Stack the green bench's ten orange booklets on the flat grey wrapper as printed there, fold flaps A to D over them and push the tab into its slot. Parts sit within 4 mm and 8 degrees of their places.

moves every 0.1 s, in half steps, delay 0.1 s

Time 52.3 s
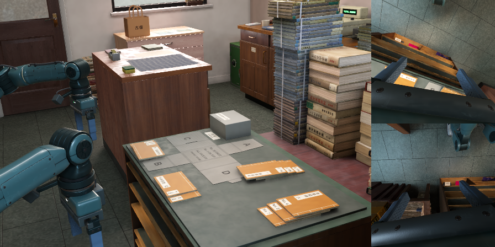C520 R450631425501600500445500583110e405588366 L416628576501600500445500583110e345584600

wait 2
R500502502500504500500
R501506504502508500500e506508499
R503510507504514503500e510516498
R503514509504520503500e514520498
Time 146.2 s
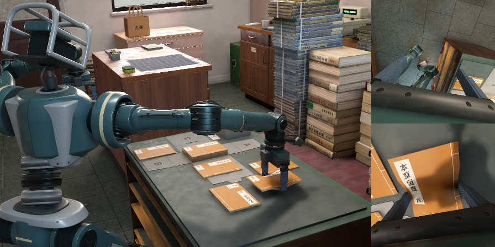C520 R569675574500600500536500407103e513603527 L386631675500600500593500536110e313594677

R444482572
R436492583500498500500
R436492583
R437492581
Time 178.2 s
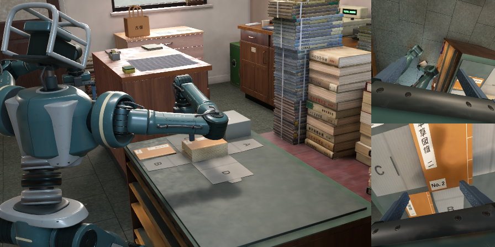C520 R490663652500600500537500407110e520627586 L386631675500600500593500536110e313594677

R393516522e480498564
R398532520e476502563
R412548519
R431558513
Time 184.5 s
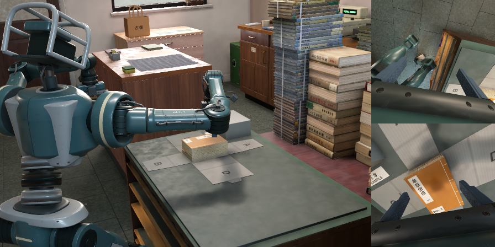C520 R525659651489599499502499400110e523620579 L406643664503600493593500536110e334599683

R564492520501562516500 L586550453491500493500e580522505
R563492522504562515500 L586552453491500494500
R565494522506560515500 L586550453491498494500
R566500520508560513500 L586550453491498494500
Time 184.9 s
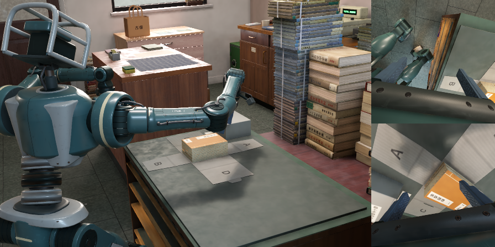C520 R539657655478597508457498410110e522619584 L425654654507599486593499536110e352604683

R564518520510558514500 L586550453491500494500
R560538519510556512500 L584550453491500494500e574532481
R552552516509548509500 L578546458493500495500
R543554513509540506500 L571542463495500495500
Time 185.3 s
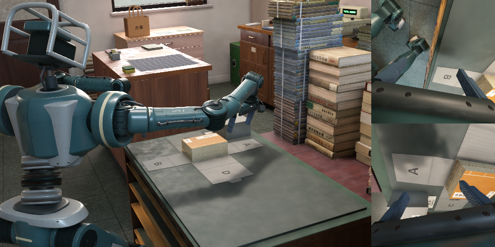C520 R552663659475593525424497435110e521621587 L444665644510597479593498537110e369612679

R539556512509536506500 L564536468495500495500
R537554512509532506500 L555532470495498495500
R527544510506526503500 L553530472495498495500
R519530507504518501500 L551530474495500495500
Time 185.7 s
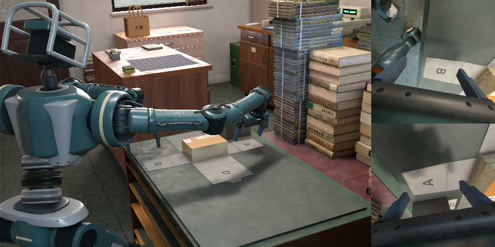C520 R561674662478590537410496457110e520626588 L457673637513596476593497538110e379618673

R512514502504510501500 L540524478494500497500
R504504501 L529516484
L515506492
L505502497
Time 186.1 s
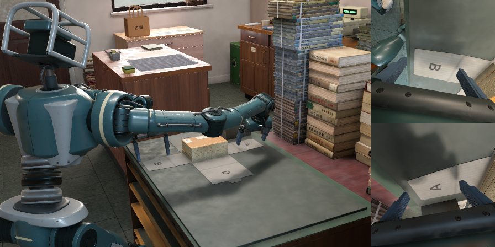C520 R563677662480590540407496463110e520627587 L465677633514595473593497538110e385621669

hold
hold
R498506500 L500504502497500504500
R496514499500500498500 L502510502497500508500
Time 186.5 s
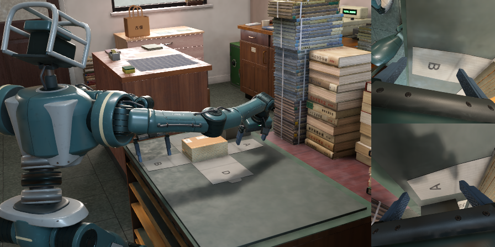C520 R562678662481590540407497462110e520627587 L465678633514595472593498538110e385622669

R496518499 L502518502497500508500e511502492
R498518500 L500522502497500506500
R498516500500498500500 L500520502
R498512500 L500518500
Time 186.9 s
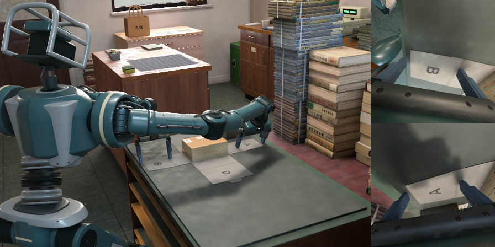C520 R562681662481590540407498462110e520629586 L465681633511595470592502538109e387623668

R494508499 L500518500
R490506496
hold
hold
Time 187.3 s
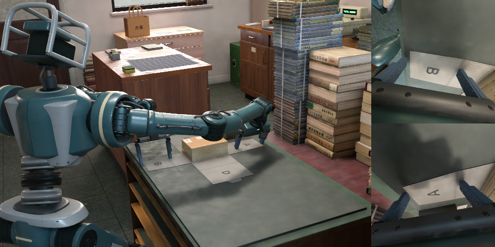C520 R561681662482590541408499462110e520629584 L465681633512595471592500538109e386623668

R496502499
hold
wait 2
R496496499
R496486499
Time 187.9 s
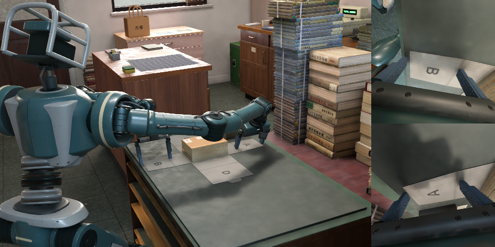C520 R561681662482590540407499462110e520629584 L465681633512595471592500538109e386623668

R494472497
R492464497
R487454494497500506500
R481448493497500508500
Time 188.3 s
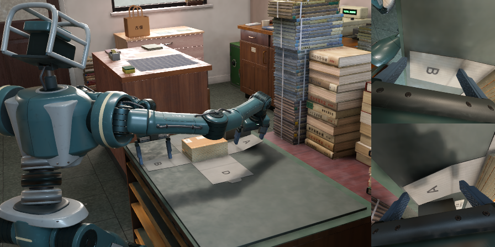C520 R560673661482590540407498462110e521626582 L465681633512595471592500538109e386623668

R481458493497500508500
R487474494497500508500
R500498500497500504500
R513520506500500500500
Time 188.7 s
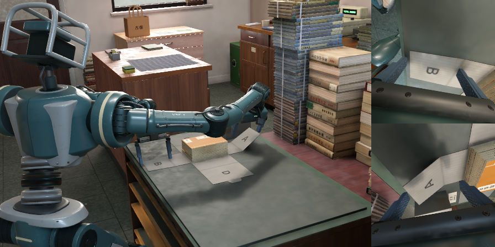C520 R557667660479590539408495462110e522624581 L465681633512595471592500538109e386623668

R521546509501500496500
R523562510501500496500
R517556507501500496500
R508540503
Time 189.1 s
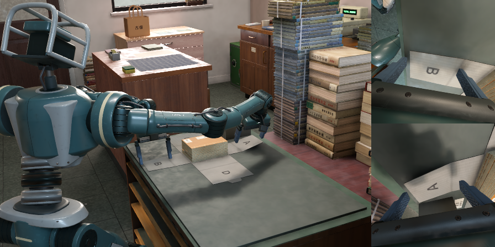C520 R561677662481590539407497462110e520628586 L465681633512595471592500538109e386623668

R502520500 L498516500
hold
hold
hold
hold
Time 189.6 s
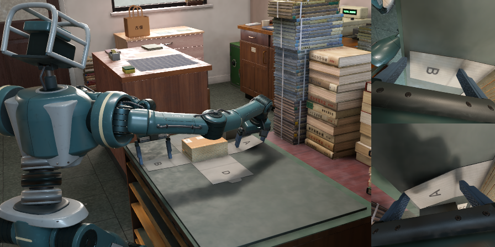C520 R561680662482590540407498462110e520628586 L465681633512595471592499538109e386623668

hold
R504504501
hold
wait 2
R498502500
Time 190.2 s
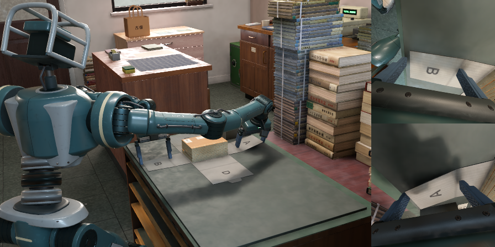C520 R562680662482590540407498462110e520628586 L465681633512595471592499538109e386623668

R494500499
R494502497
R494500497
R494490497
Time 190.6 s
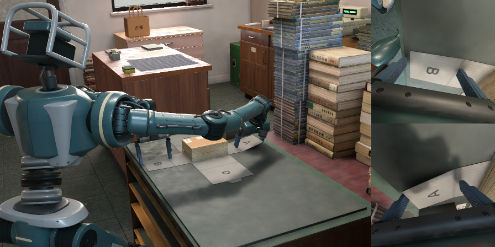C520 R560679661482590540407498462110e521629584 L465681633512595471592499538109e386623668

R492478497
R488464496
R481450493
R470440487502500498500
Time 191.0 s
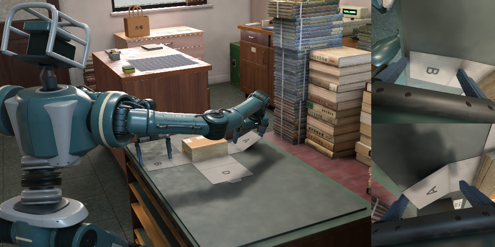C520 R558671661482590540407498463110e522626580 L465681633512595471592500538109e386623668

R456440481503498496500
R445448477503498496500
R439458474
R447482476494500513500
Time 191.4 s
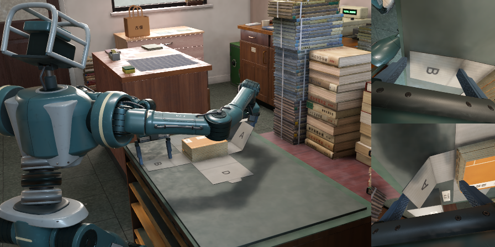C520 R547659656485590542407502462110e524622566 L465681633512595471592499538109e386623668

R463504480487500530500
R478528486484500540500
R489540492483500542500
R495544495486500540500
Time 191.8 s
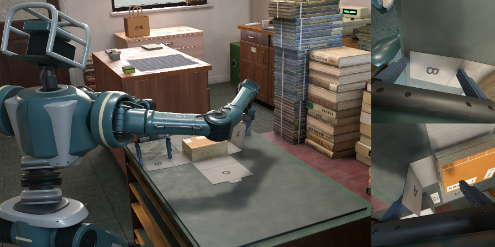C520 R541663652463587532410475464110e523624571 L465681633512595471592499538109e386623668

R496540497488500535500
R496532497490500525500
R496518497494500515500
R497500495499498508500
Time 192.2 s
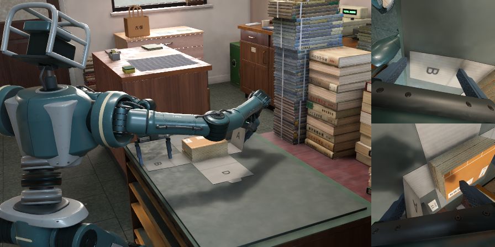C520 R540669652447580527417456466110e522627579 L465681633512595471592499538109e386623668

R493484493502494502500
R484470487507490497500
R477464480511484494500
R473472476513476492500
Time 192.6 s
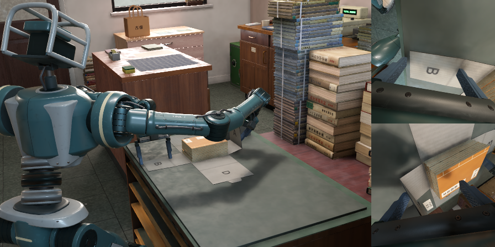C520 R537663649446580527419460457110e523626574 L465681633512595471592499538109e386623668

R476482474516472490500
R478492474518472491500
R481496477515476492500
R486498484509482493500
